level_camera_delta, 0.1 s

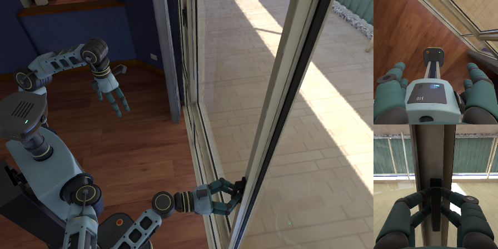R 117 693 331, 99 5 14, -14 0 99, 6, tips 19 -11 129, 19 12 129, -19 12 129, -19 -11 129. L -312 615 681, 0 100 0, 71 0 -71, 112, tips 19 66 131, 19 -66 131, -19 -66 131, -19 66 131. Camera 2015, -4 74 67, 100 5 0

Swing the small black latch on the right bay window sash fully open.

R488498498498500520494t500525484i500462470m500460468r500538469 L499500500500500500500
